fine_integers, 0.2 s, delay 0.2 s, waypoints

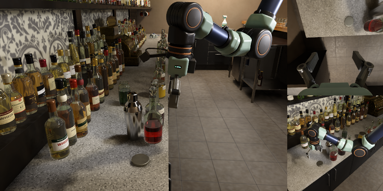R 395 280 310, 11 0 -99, 0 -100 0, 96. Base. Camera 409 885 560, 11 -93 -36, -99 -11 -2
39478,28001,30971,-31325,2,-1700,9600,0,0,0

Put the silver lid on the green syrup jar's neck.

47232,21583,32438,-31218,-20,-3730,9600,4,45,-1
